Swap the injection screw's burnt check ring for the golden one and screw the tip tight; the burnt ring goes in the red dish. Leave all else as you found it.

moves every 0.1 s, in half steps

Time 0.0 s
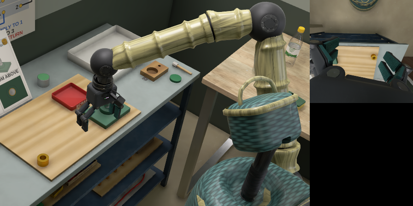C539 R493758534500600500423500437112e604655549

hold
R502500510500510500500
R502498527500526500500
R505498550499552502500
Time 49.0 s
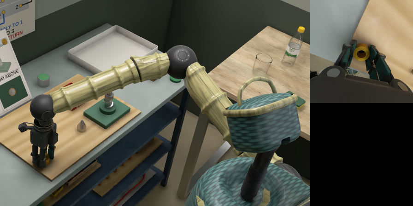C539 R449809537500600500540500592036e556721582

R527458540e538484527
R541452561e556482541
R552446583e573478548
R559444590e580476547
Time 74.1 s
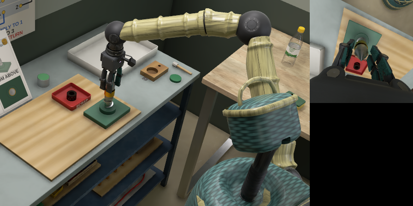C539 R498778613500600500460500408046e610682587

R500500500500388500500e522544546
R499500497500390500500
R500500500500388500500e518546540
R501500498500388500500
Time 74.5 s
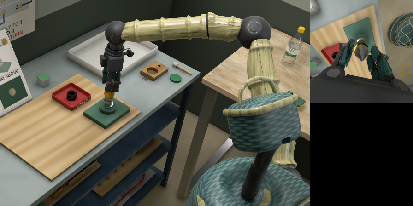C539 R498778613500600500532500405046e615692596

R499500497500390500500e512542533
R498500499500392500500
R500502500500392500500e508540527
R500500500500394500500
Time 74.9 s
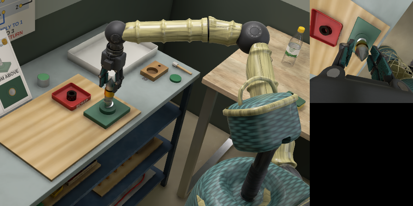C539 R498778613500600500595500469046e617700603

R498500499500394500500e506538522
R499500497500392500500
R499500497500392500500e504536521
R500498500500394500500
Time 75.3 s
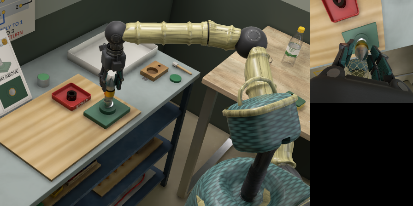C539 R498778613500600500593500538046e618708607

R500500500500396500500e502530516
R498500499500404500500
R499502497500418500460e501528513
R501500498500448500460
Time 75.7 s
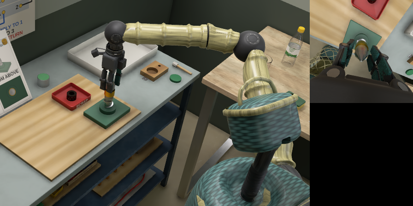C539 R498778613500600500537500593044e619714610

R500500500500480500460
R498500499500498500490
R498500499500504500490
R498500499500526500490
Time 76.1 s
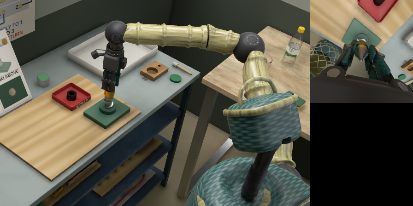C539 R498778613500600500529500596033e619715611

R498500499500556500500
R498500499500582500500e498478488
R498500499500598500500
R498500499500608500500e495470485
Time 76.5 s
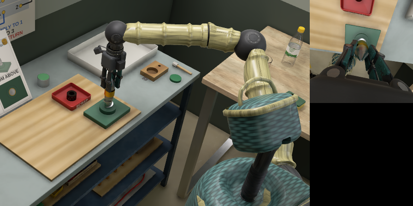C539 R498778613500600500568500573033e619710608

R498500499501608498500
R498500499501606498500e495468481
R498500499501608498500
R498500499501608498500e492464477
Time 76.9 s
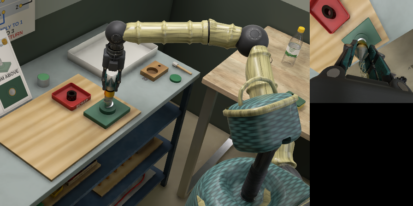C539 R499778613500600499600500492033e618703604

R498502499501608498500
R498502499501610498500e488460473
R498502499501612498500
R498502499501612498500e484460467
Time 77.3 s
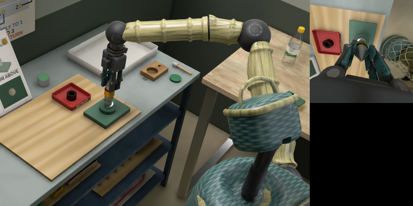C539 R499778613499600500562500422033e616695599

R498502499501612498500
R498502499500612500500
R498502499500612500500e477460462
R497502501498612499500
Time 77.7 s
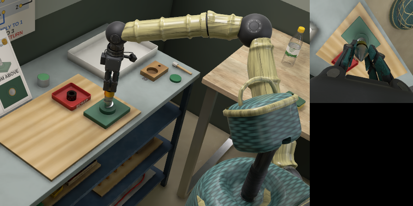C539 R499778613500600500484500401033e612685591

R497502501498612499500
R497502501500612500500e469458450
R497502501500612500500
R497502501500612500500e464462446
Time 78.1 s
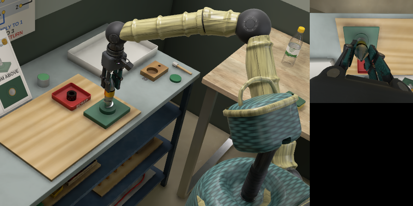C539 R499779613500600500422500438033e606676580

R497502501500612500500
R499502502500612500500e460466440
R499502502500612500500
R499502502500612500500e454472435
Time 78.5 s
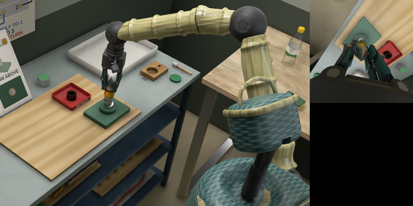C539 R499779613500600500404500527032e597669567

R499502502500612500500
R500502500500612500500e446480432
R500502500501612498500
R500502500501612498500e443492430
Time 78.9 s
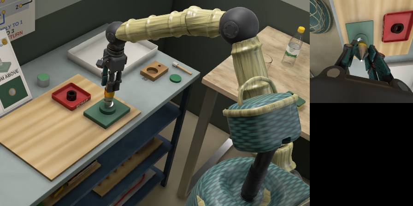C539 R499779613499600500456500590032e586664553

R500502500501612498500
R500502500500604500500
R500502500500590500500
R500500500500566500500e464504463
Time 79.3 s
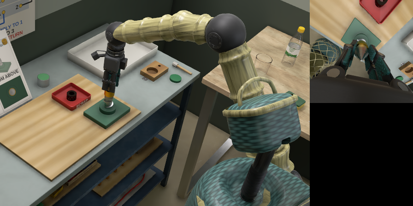C539 R499779613500600500524500597032e575664539

R500500500500532500500
hold
hold
R500500500500500500513
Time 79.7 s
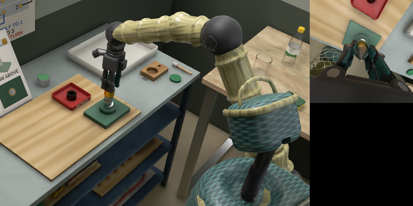C539 R499779613500600500544500590032e573664537

hold
hold
hold
R498500499500496500500
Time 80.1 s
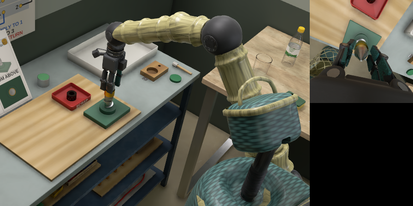C539 R499779613500600500544500590046e573664537

R500500500500470500500
R500500500501438498500
R502500501501412498500e548498557
R500500500500394500500
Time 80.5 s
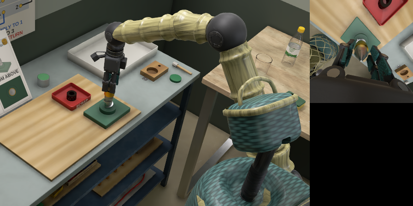C539 R499779613500600501505499600046e579664544

R500498500500384500500
R501498498500384500500e558510573
R501498498500384500500
R500500500500384500500e553522575
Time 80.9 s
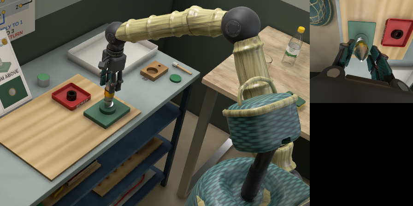C539 R499779613500600500434500576046e592666559

R500500500500384500500
R500500500500384500500e547532570
R500500500501384498500
R500500500501384498500e541540567
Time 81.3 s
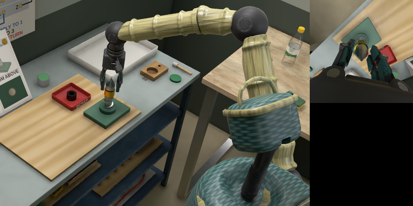C539 R499779613500600501401500487046e602672573

R498500499500384500500
R500502500498384499500
R501500498498384499500e531546554
R499500497500384500500
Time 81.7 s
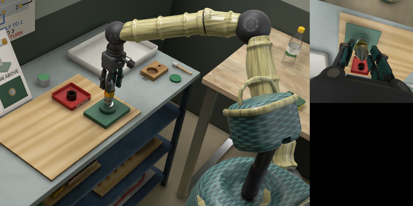C539 R499779613500600500446500416046e609681586

R500502500500386500500e525546548
R498500499500388500500
R498500499500390500500e518546540
R499500497500390500500
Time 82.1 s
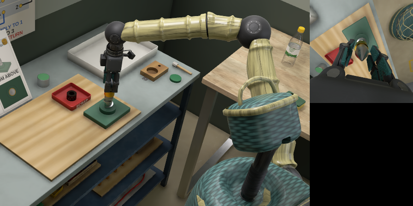C539 R498779613500600500527500404046e614691596

R500500500500388500500e516544535
R500500500500388500500
R500502500500392500500e510540528
R499500497500394500500
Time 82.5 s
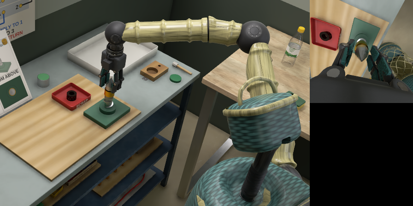C539 R498778613500600500589500455046e617700602

R501500498500394500500e507538525
R499500497500394500500
R498500499500394500500e504536521
R500500500500394500500
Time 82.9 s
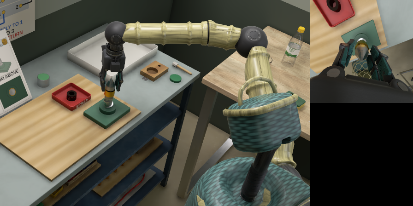C539 R498778613500600500595500532046e618707607

R500500500500396500500e504532517
R500500500500406500500
R498500499500422500460
R498500499500454500460e497516507
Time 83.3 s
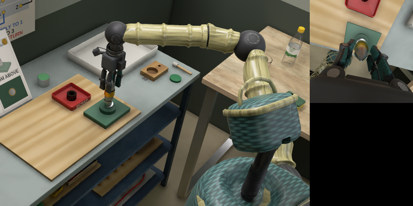C539 R498778613500600500552500586041e619713610

R499498497500484500460
hold
R498500499500506500500
R498500499500534500500
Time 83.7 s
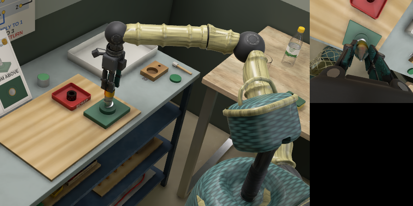C539 R498778613500600500546500589033e619714610

R498500499500566500500
R500500500500590500500e498476488
R500500500500602500500
R498500499500608500500e496470483
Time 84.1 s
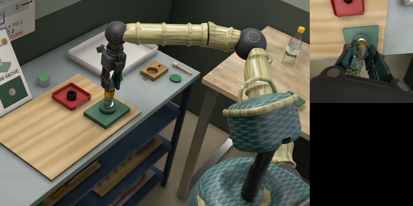C539 R498778613500600500589500546033e618708608

R498500499500608500500
R498500499500608500500e493466480
R498500499501608498500
R498502499501608498500e490464476
